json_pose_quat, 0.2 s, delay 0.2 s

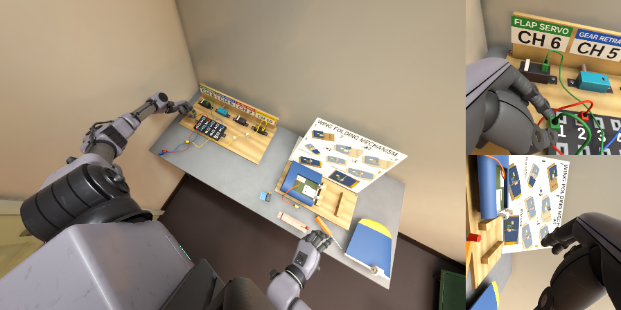R 343 -266 205, 60 -62 -51, 78 60 17, 96, tips 15 -12 123, 26 105 124, 5 106 125, -16 106 122, -40 102 103. L 420 610 94, 28 -62 -73, -80 -57 18, 3, tips 15 -34 125, 21 -58 126, 5 -45 63, -12 -43 56, -28 -40 51. Base. Head 46 69. Camera 199 40 873, 25 26 -93, 72 -70 0
{"right": {"position": [0.343, -0.266, 0.205], "rotation": [0.472, 0.420, 0.761, -0.146], "gripper": 0.096, "thumb": [0.015, -0.012, 0.123], "index": [0.026, 0.105, 0.124], "middle": [0.005, 0.106, 0.125], "ring": [-0.016, 0.106, 0.122], "little": [-0.040, 0.102, 0.103]}, "left": {"position": [0.420, 0.610, 0.094], "rotation": [0.237, 0.842, -0.398, 0.278], "gripper": 0.003, "thumb": [0.015, -0.034, 0.125], "index": [0.021, -0.058, 0.126], "middle": [0.005, -0.045, 0.063], "ring": [-0.012, -0.043, 0.056], "little": [-0.028, -0.040, 0.051]}, "base": [0.000, 0.000, 0.000], "head": [0.801, 1.198]}

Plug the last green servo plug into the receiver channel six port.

{"left": {"position": [0.423, 0.594, 0.081], "rotation": [0.237, 0.822, -0.430, 0.289], "gripper": 0.000, "thumb": [0.017, -0.043, 0.122], "index": [0.020, -0.048, 0.123], "middle": [0.005, -0.044, 0.063], "ring": [-0.012, -0.042, 0.056], "little": [-0.027, -0.039, 0.051]}}
